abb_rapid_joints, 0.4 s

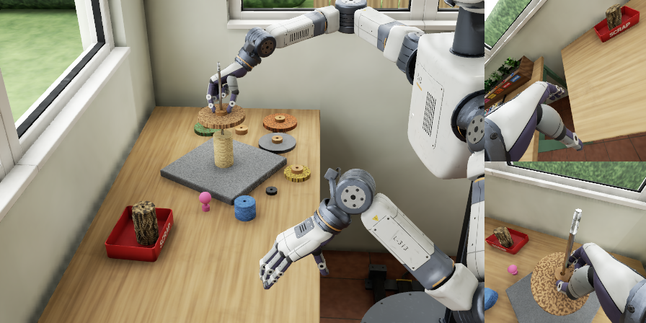R joints 102 76 -106 102 84 -41 53, 591 -352 210, 11 46 -88, 97 -24 0, 16, tips 15 26 124, 15 69 125, 7 45 63, -10 43 56, -22 42 51. L joints 19 46 -3 126 42 -96 27, 492 320 161, 0 0 -100, -100 0 0, 96, tips 15 12 123, 21 -106 124, 4 -106 125, -13 -107 122, -28 -104 102. Torso joints 606. Base. Camera 658 1204 958, -7 -86 -51, -99 10 -3
T_ROB_R: MoveAbsJ [101.8,76.1,-105.8,102.4,83.6,-40.7,53.3], vmax, fine, tool0;
T_ROB_R: g_MoveTo 15.6;
T_ROB_R: Set_thumb [14.7,26.3,123.8];
T_ROB_R: Set_index [14.9,69.0,124.7];
T_ROB_R: Set_middle [6.6,44.8,62.5];
T_ROB_R: Set_ring [-10.0,43.2,55.6];
T_ROB_R: Set_little [-21.9,41.9,51.0];
T_ROB_L: MoveAbsJ [18.6,45.5,-3.0,125.7,41.5,-95.8,26.6], vmax, fine, tool0;
T_ROB_L: g_MoveTo 96.0;
T_ROB_L: Set_thumb [15.0,12.0,123.1];
T_ROB_L: Set_index [21.1,-105.7,124.2];
T_ROB_L: Set_middle [4.0,-106.2,125.3];
T_ROB_L: Set_ring [-12.6,-106.9,121.5];
T_ROB_L: Set_little [-28.2,-104.4,102.2];
Set_torso [606.3];
Set_base [0.0,0.0,0.0];

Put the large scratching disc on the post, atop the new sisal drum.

T_ROB_R: MoveAbsJ [98.5,75.0,-110.8,101.6,79.2,-32.8,56.1], vmax, fine, tool0;
T_ROB_R: g_MoveTo 1.8;
T_ROB_R: Set_thumb [15.2,28.8,123.3];
T_ROB_R: Set_index [15.4,66.6,124.3];
T_ROB_R: Set_middle [6.6,44.3,62.7];
T_ROB_R: Set_ring [-10.4,42.6,55.7];
T_ROB_R: Set_little [-21.3,41.3,51.2];
T_ROB_L: MoveAbsJ [18.6,45.6,-3.0,125.7,41.6,-95.9,26.6], vmax, fine, tool0;
Set_base [0.0,-0.1,0.0];
